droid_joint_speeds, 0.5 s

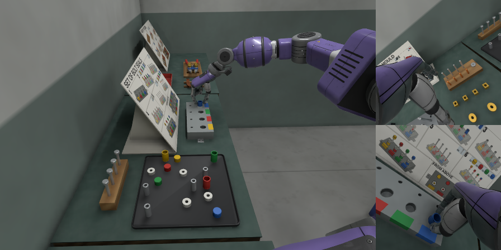R joints -38 89 58 75 108 -43 -25, 475 -593 55, 1 0 -100, 100 2 1, 13, tips 15 27 124, 15 65 126, 6 45 63, -10 42 56. L joints 134 76 -76 136 78 -87 60, 430 238 232, 0 0 -100, -100 0 0, 96, tips 15 12 123, 21 -106 124, 4 -106 125, -13 -107 122. Torso joints 350. Base. Camera 528 326 516, 0 -84 -54, -100 1 -1

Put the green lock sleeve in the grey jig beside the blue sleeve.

[0.17, -0.21, 0.14, 0.68, -0.64, -0.23, 0.71, 0.78, 0.000, -0.007, 0.000, 0.000, 0.011, 0.000, 0.000, -0.002, 0.016, 0.000, -0.004, 0.020, 0.00, 0.00, 0.00, 0.00, 0.00, 0.00, 0.00, 0.00, 0.000, 0.000, 0.000, 0.000, 0.000, 0.000, 0.000, 0.000, 0.000, 0.000, 0.000, 0.000, 0.000, 0.000, 0.000, 0.000]
